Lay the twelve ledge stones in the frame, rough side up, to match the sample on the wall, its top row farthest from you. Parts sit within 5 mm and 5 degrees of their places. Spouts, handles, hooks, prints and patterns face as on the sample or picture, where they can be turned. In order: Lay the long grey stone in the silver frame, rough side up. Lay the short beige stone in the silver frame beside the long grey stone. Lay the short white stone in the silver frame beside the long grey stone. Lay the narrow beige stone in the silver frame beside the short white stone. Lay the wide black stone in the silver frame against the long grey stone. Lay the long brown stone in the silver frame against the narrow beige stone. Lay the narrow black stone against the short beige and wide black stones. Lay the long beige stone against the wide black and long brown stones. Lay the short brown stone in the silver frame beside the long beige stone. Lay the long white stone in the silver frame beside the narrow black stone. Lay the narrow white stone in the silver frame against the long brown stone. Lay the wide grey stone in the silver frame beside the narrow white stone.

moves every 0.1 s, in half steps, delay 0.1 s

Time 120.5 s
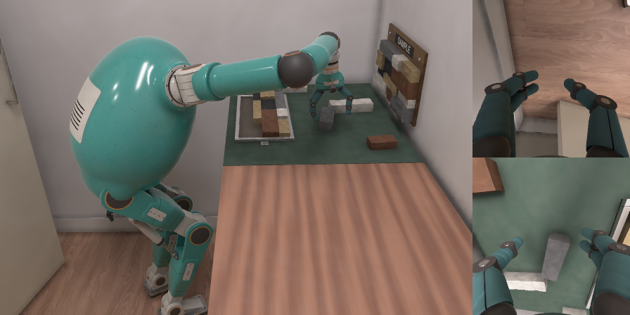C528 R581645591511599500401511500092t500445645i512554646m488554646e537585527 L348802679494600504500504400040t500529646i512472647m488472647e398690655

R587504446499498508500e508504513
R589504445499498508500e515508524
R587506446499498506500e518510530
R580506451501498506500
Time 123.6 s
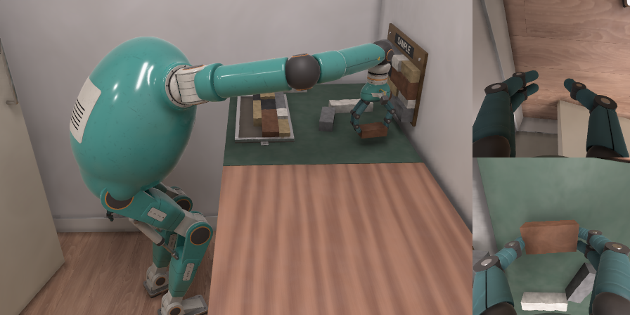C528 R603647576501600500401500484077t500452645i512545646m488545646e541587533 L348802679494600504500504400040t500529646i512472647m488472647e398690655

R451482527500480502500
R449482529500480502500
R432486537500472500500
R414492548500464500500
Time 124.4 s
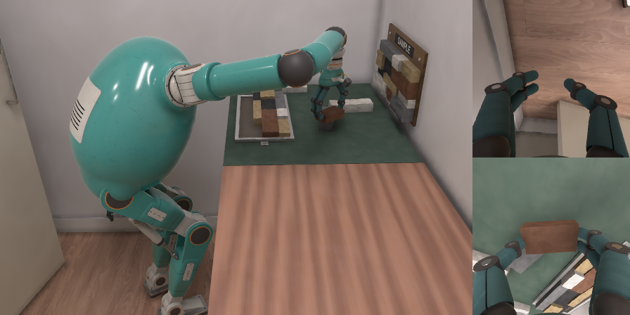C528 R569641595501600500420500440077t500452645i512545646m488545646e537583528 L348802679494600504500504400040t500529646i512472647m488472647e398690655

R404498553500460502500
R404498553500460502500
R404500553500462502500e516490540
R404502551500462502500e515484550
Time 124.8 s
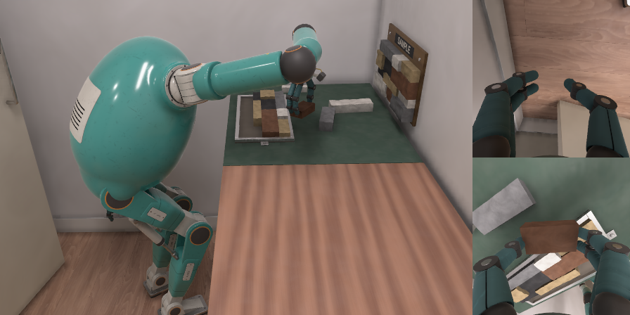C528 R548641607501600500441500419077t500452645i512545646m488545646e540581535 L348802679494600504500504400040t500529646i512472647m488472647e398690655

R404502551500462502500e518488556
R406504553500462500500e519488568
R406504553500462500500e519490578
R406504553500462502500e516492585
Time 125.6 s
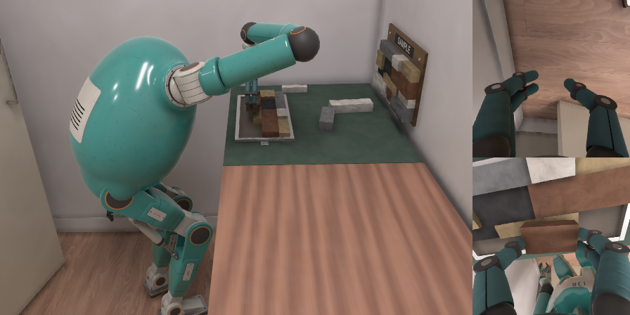C528 R511644628501600500489500401077t500452645i512545646m488545646e545577563 L348802679494600504500504400040t500529646i512472647m488472647e398690655

R481502511
hold
R500498500
hold
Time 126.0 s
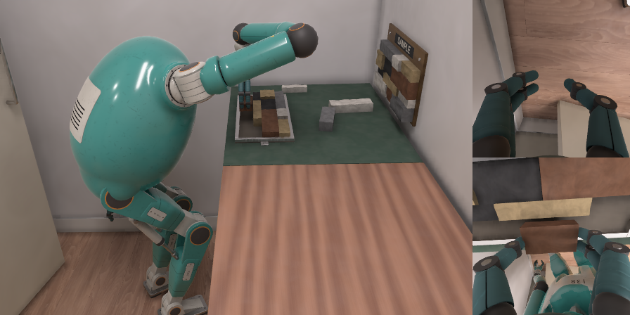C528 R506645631500600500496500400077t500452645i512545646m488545646e545577569 L348802679494600504500504400040t500529646i512472647m488472647e398690655

R500500500
R498508498500498500500
R496516499498496500500
R496518499
R498518500
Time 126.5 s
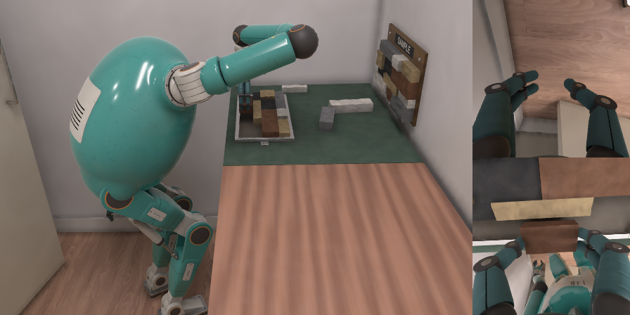C528 R505648631500600499498499400077t500452645i512545646m488545646e546579570 L348802679494600504500504400040t500529646i512472647m488472647e398690655

R504522499
R506526499
R504524499
R500520500
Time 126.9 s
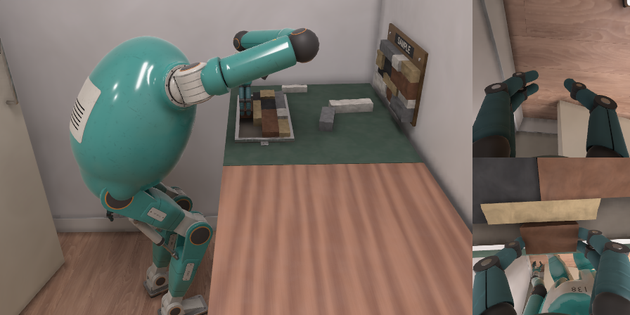C528 R506653631500600499498499400077t500452645i512545646m488545646e547582571 L348802679494600504500504400040t500529646i512472647m488472647e398690655

R498514500
R498508500
hold
hold
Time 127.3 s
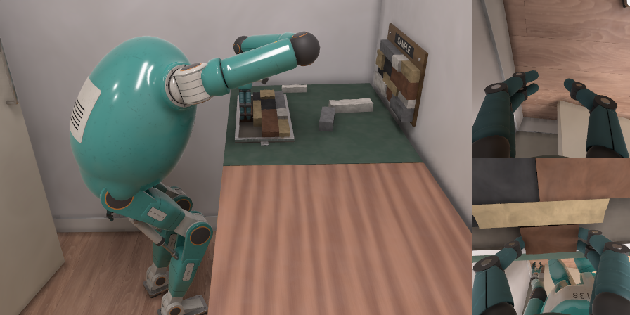C528 R506656631500600499498499400077t500452645i512545646m488545646e547584571 L348802679494600504500504400040t500529646i512472647m488472647e398690655

hold
R500500500t500514499i500489499m500489499
R500502500t500499500i500500501m500500501
Rt500498500i500501500m500501500
Rt500498500i500503500m500503500
Rt500497500i500503500m500503500
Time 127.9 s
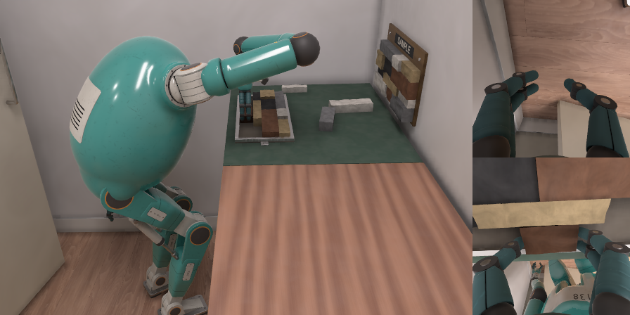C528 R506656631500600499498499400082t500449645i512548647m488548647e547584571 L348802679494600504500504400040t500529646i512472647m488472647e398690655

R500496500t500496500i500505500m500505500
R500472500t500497500
R502448500500502500500t500508501i500496500m500496500e487466494
R510454501500510500500t500516501i500489500m500489500
R520476501500520500500t500514500i500489500m500488500
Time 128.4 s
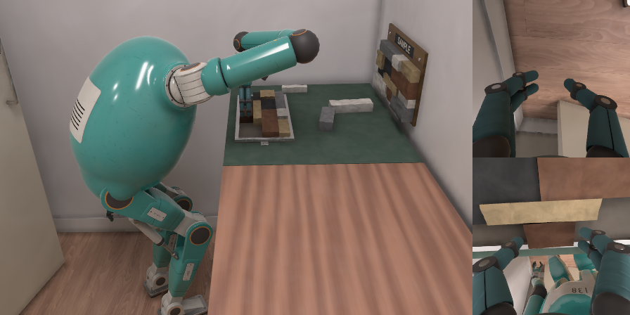C528 R506650631500600499497499400087t500447645i512551647m488551647e546580570 L348802679494600504500504400040t500529646i512472647m488472647e398690655

R534490501500534500500i500489500m500489500
R547494504500546500500i500495500m500495500
R557494504500556500500t500503500i500496500m500496500
R565494503500562500500t500505499i500496499m500496499e497494474
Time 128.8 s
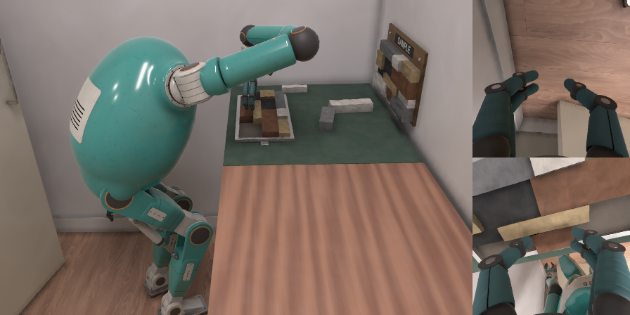C528 R513647631500600499473499404061t500461645i512538647m488538647e546579566 L348802679494600504500504400040t500529646i512472647m488472647e398690655

R567496503500566500500t500502500i500498500m500498500
R567496505500566498500
R567496505500566498500
R569496505500566500500
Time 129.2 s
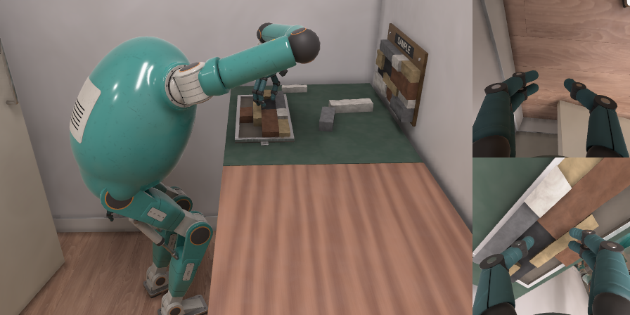C528 R529646632499600499427499432056t500463645i512536647m488536647e546579560 L348802679494600504500504400040t500529646i512472647m488472647e398690655

R569496503500566500500e497494492
R567498503500566498500
R567496505500566498500
R567500505500566500500
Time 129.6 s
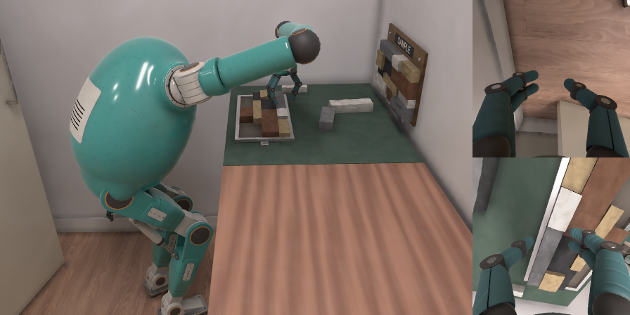C528 R543645633499600500405499470056t500463645i512536647m488536647e545578559 L348802679494600504500504400040t500529646i512472647m488472647e398690655

R567500505500566498500
R567500505500564498500e501502510
R567502505500566498500e500496514
R567502505500566498500
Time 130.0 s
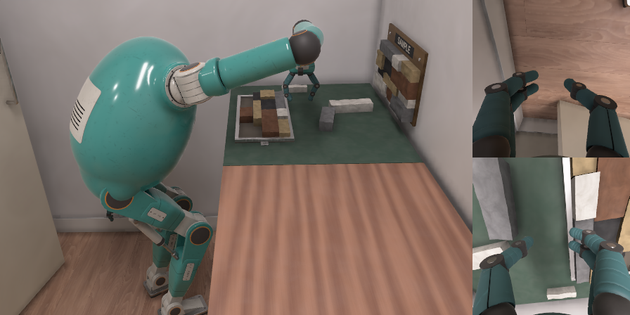C528 R558645633499600500402499520056t500463645i512536647m488536647e546580560 L348802679494600504500504400040t500529646i512472647m488472647e398690655

R567502505500566500500
R567504505500566500500
R569504505500566498500
R567504503500564498500e502506530
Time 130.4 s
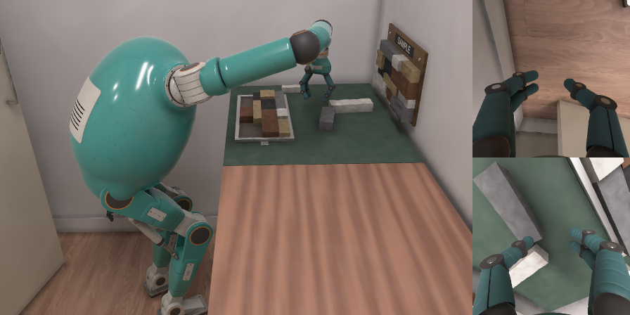C528 R572645634499600500424499565056t500463645i512536647m488536647e547581565 L348802679494600504500504400040t500529646i512472647m488472647e398690655

R567504503500566498500e501504534
R567504505500564498500e501512538
R561506504500558500500e502514542
R551506503500550500500
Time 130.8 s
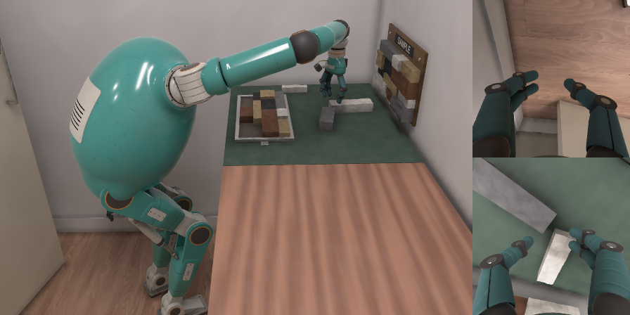C528 R589647635499600500469500595056t500463645i512536647m488536647e547584575 L348802679494600504500504400040t500529646i512472647m488472647e398690655

R539502503500538498500
R527502502500526498500
R514500502500514498500
hold
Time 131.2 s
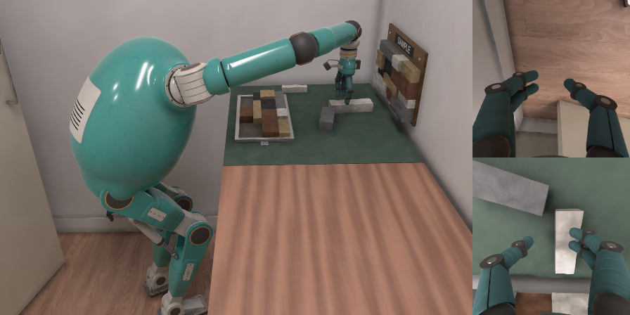C528 R596647635500600500494500600056t500463645i512536647m488536647e547586580 L348802679494600504500504400040t500529646i512472647m488472647e398690655

R500500500
hold
B501501500
B509504500
B521508499
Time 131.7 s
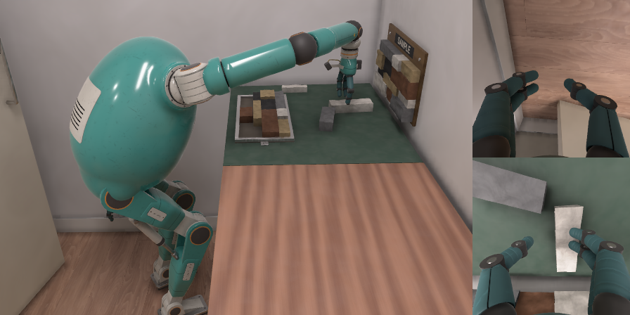C528 R597647635500600500496500600056t500463645i512536647m488536647e547586580 L348802679494600504500504400040t500529646i512472647m488472647e398690655

B528511499
R505504505500500502500 B526511499
R500500500 B514506500
hold
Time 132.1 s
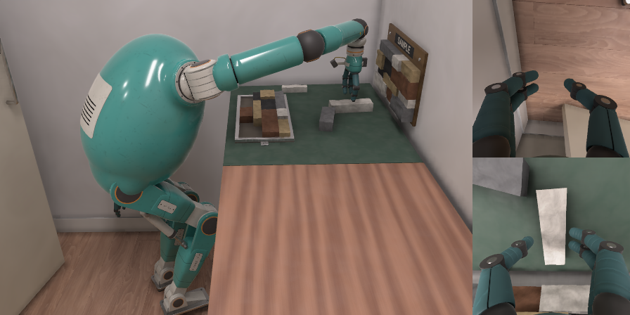C528 R604648644500600500496500600056t500463645i512536647m488536647e554586588 L356802687494600504500504400040t500529646i512472647m488472647e405690663

hold
hold
hold
hold
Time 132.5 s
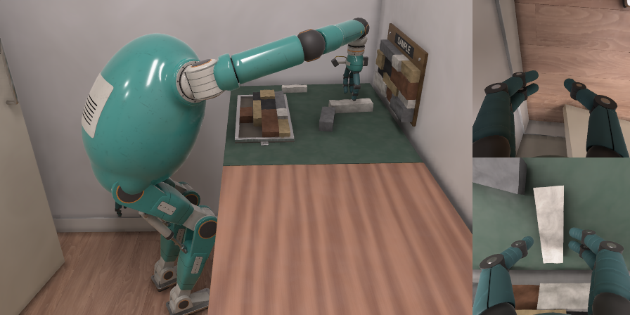C528 R604647644500600500496500600056t500463645i512536647m488536647e554586589 L356802688494600504500504400040t500529646i512472647m488472647e405690664

hold
R502510498
R504524497
R504534497t500504500i500497500m500497500
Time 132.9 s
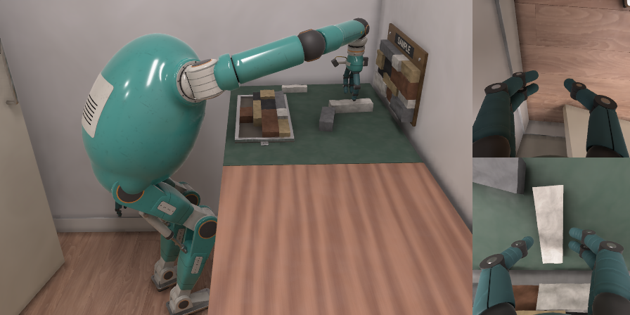C528 R604648644500600500496500600056t500463645i512536647m488536647e554586589 L356802688494600504500504400040t500529646i512472647m488472647e406690664

R502534498t500503500i500496500
R500526500t500505500i500495500m500495500
R500516500t500505500i500495500m500495500
Rt500505500i500495500m500495500
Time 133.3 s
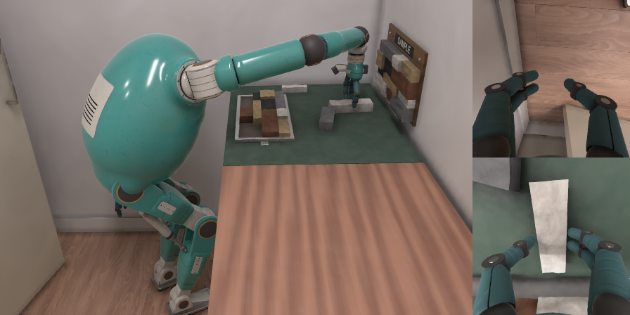C528 R605655643500600500496500600050t500466645i512533647m488533647e555590588 L356802688494600504500504400040t500529646i512472647m488472647e406690664

Rt500505500i500494500m500495500
Rt500504499i500497499m500497499
Rt500513496i500490497m500490497
R500496498t500522492i500483495m500483495
R500488498t500525491i500480494m500480494
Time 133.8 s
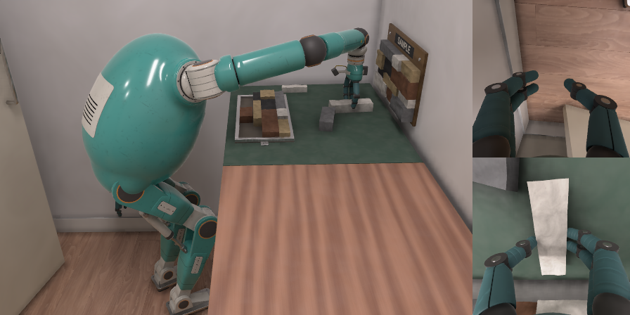C528 R605656644500600500496500600042t500471645i512529647m488530646e555590588 L356802688494600504500504400040t500529646i512472647m488472647e406690664

R500472500i500480494
R498456502500498498500m500480494
R484446504500488498500
R469440506498478500500e490462489
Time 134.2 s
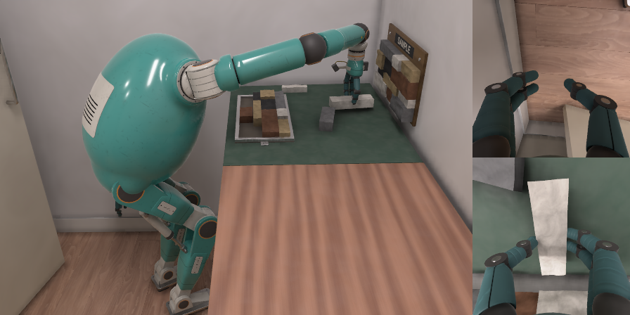C528 R604649644500600500492500600041t500471645i512529646m488529646e555587587 L356802688494600504500504400040t500529646i512472647m488472647e406690664

R447446509498472500500e491458481
R431462511498468498500e494466473
R415478514496464499500e494474471
R405486515496462501500e493474479
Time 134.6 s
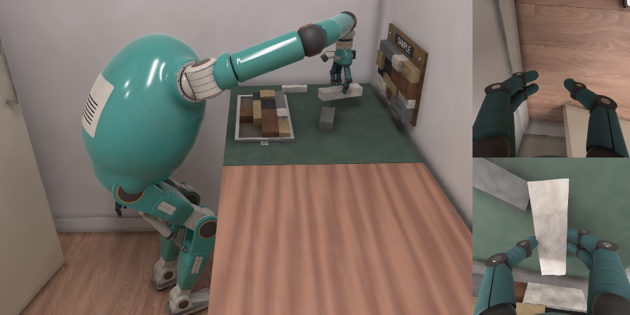C528 R590641646501600497469503595041t500471645i512529646m488529646e553580582 L356802688494600504500504400040t500529646i512472647m488472647e406690664

R399488518496460501500e492474487
R399490518496460499500e493480491
R401490517498462498500e494482497
R403494515498462498500e492482503
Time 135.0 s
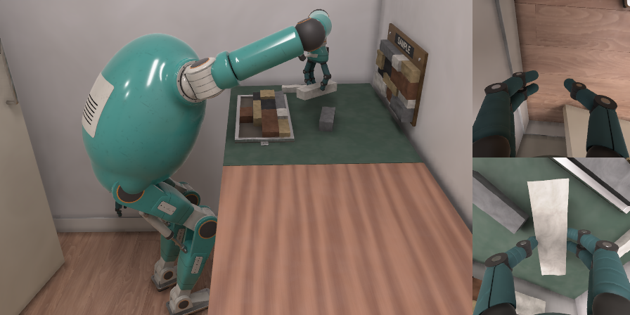C528 R568640650504600496442506581041t500471645i512529646m488529646e552575580 L356802688494600504500504400040t500529646i512472647m488472647e406690664

R401494515498462500500e491480509
R399496516496462501500
R399496518496462499500
R401498517497462496500
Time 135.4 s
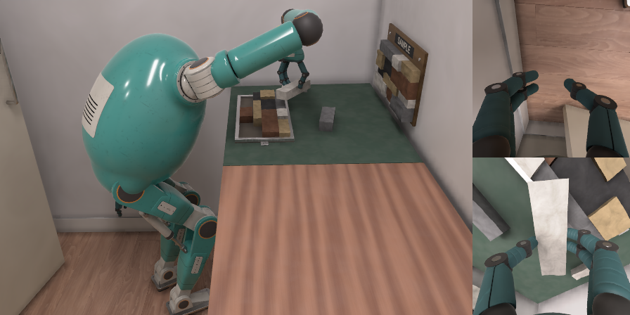C528 R549640654506600495423508564041t500471645i512529646m488529646e550572582 L356802688494600504500504400040t500529646i512472647m488472647e406690664

R403498515498460498500e488486534
R403500515498460498500e485484540
R401502517500462498500e482486549
R403502517500462498500e481486551
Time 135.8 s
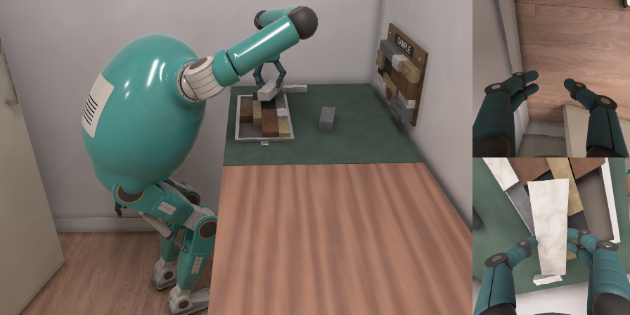C528 R525641658511599497407511535041t500471645i512529646m488529646e547569593 L356802688494600504500504400040t500529646i512472647m488472647e406690664

R411504512498464498500e479488551
R425504512500466498500e480494547
R445502510500470498500e485498536
R460500505500474498500e487496526
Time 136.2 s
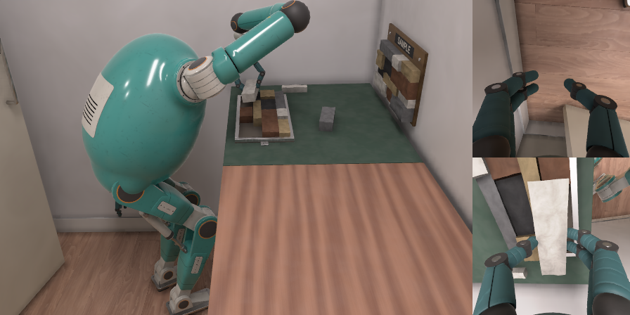C528 R509642661513599499401513510041t500471645i512529646m488529646e543567603 L356802688494600504500504400040t500529646i512472647m488472647e406690664

R478498501e492496513
R494496501500496500500e496496503
hold
hold
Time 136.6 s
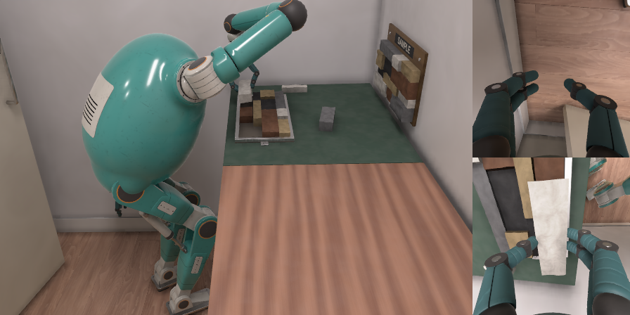C528 R506643661514599500401514503041t500471645i512529646m488529646e542567605 L356802688494600504500504400040t500529646i512472647m488472647e405690664

R499500504498502498500
R497504506497502494500
R497506506
R499508504
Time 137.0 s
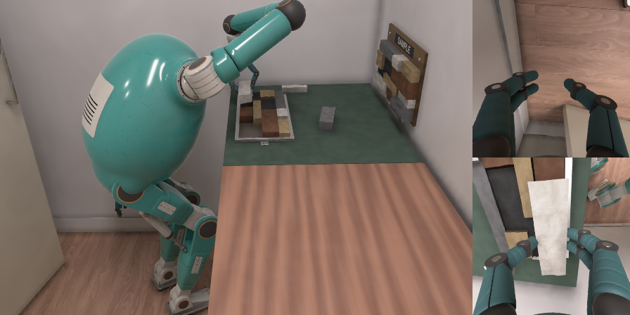C528 R506644662516599498401516504041t500471645i512529646m488529646e541567607 L356802688494600504500504400040t500529646i512472647m488472647e405690664

R500518500
R500528498
R501520494
R505506489
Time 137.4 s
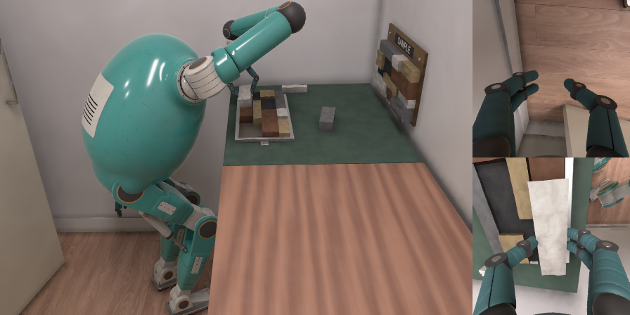C528 R506650662516599498401516504041t500471645i512529646m488529646e542570608 L356802688494600504500504400040t500529646i512472647m488472647e405690664

R505500491
R501504496
R500506500
R500508500
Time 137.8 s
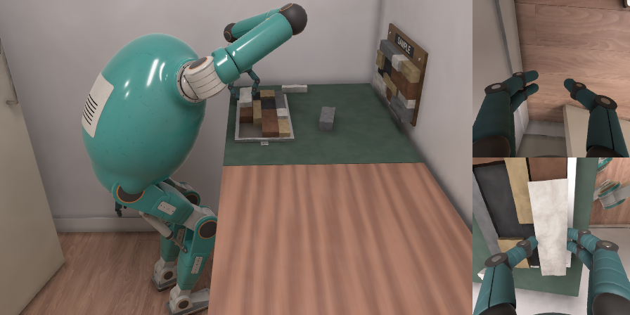C528 R507651661516599498401516504041t500471645i512529646m488529646e543571608 L356802688494600504500504400040t500529646i512472647m488472647e405690664

R501508504
R499506506
R499500506
hold
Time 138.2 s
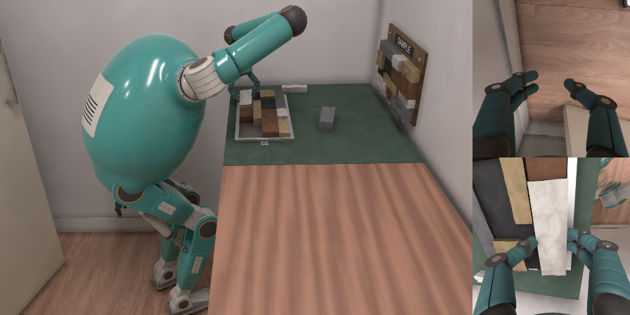C528 R507653662516599498401516504041t500471645i512529646m488529646e543572609 L356802688494600504500504400040t500529646i512472647m488472647e405690664

hold
R500500502t500512497i500490498m500490498
R500502502t500499500i500499500m500499500
Rt500499500i500502500m500502500
Rt500498500i500503500m500503500
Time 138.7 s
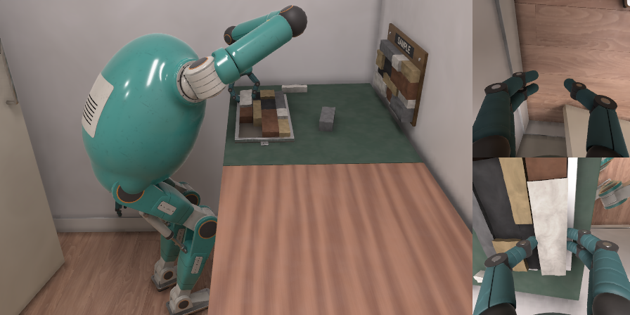C528 R507653662516599498401516504043t500469645i512529647m488529646e543572609 L356802688494600504500504400040t500529646i512472647m488472647e405690664

Rt500498499i500504500m500504500
Rt500496500i500505500m500504500
Rt500495500
R500496500t500497500m500502500
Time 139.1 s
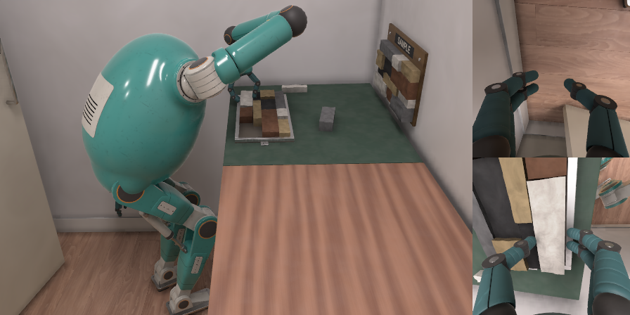C528 R507653662516599498401516504049t500467645i512533646m488533646e543572609 L356802688494600504500504400040t500529646i512472647m488472647e405690664

R500474500e493480493
R502452502500502500500t500504500i500496500m500496500
R511460509500510500500i500495500
R524482517500520502500t500505500m500495500
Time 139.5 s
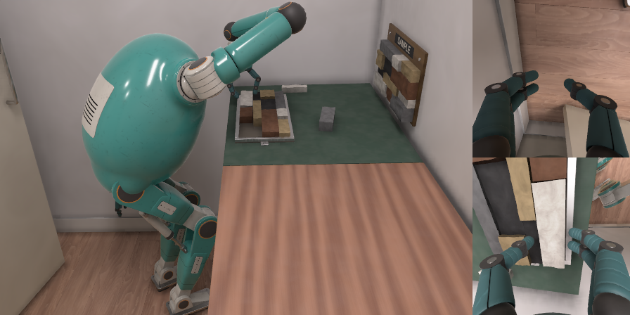C528 R507647662516599498401516505051t500465645i512534647m488533646e542568607 L356802688494600504500504400040t500529646i512472647m488472647e406690664

R540496529501534504500t500504500i500495500m500495500
R553500537501546506500t500502500i500498500m500498500
R565498548503556506500t500510498i500492499m500493499e501512510
R572496553505564505500t500503500i500498500m500498500e498510514
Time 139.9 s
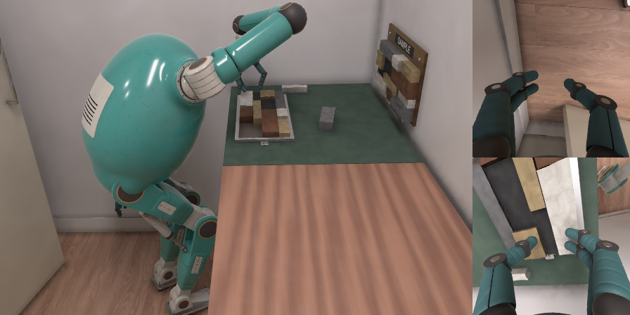C528 R517646669512599495407513533042t500470645i512529647m488528646e543571608 L356802688494600504500504400040t500529646i512472647m488472647e406690664

R576496554505566503500t500510498i500492498m500492498e497514521
R576498554505566503500t500497501i500502500m500502500e497520525
R576498554506566503500m500502501e495520525
R576502554506566503500i500504501e494524527
